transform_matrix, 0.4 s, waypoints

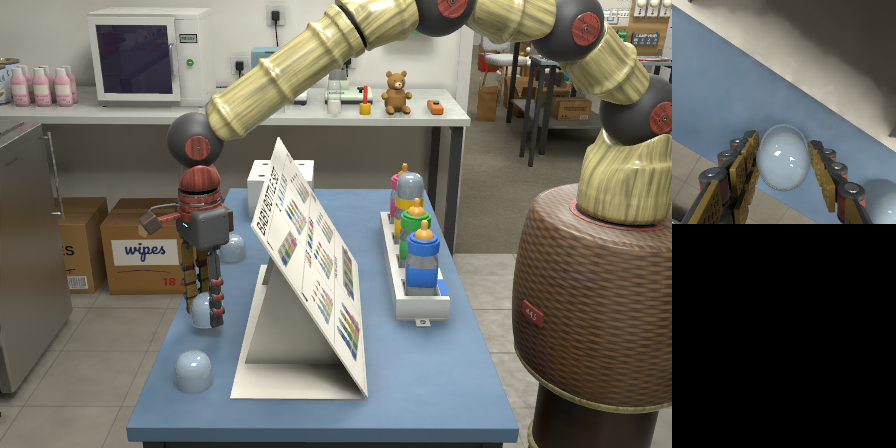R 798 -66 46, 0 0 -100, -27 96 0, 48. Base. Camera 924 867 578, -32 -86 -39, -94 35 1
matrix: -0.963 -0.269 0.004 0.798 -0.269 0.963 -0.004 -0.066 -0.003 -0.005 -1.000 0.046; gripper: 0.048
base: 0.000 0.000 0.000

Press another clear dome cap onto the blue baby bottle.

matrix: -0.837 -0.547 0.002 0.791 -0.547 0.837 -0.001 -0.066 -0.001 -0.002 -1.000 0.194; gripper: 0.040
